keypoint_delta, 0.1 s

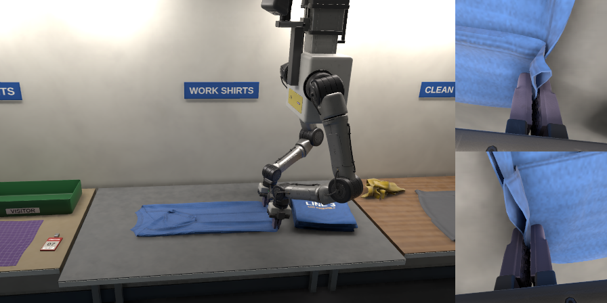R 215 927 1730, -12 99 -2, -98 -12 -14, 5. L 244 928 1523, -12 99 -1, 98 12 13, 5. Base. Camera 944, 1 35 94, 100 -2 0

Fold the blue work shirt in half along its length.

R500493500495499499505501501 L500493500496499499504501501 B500500500
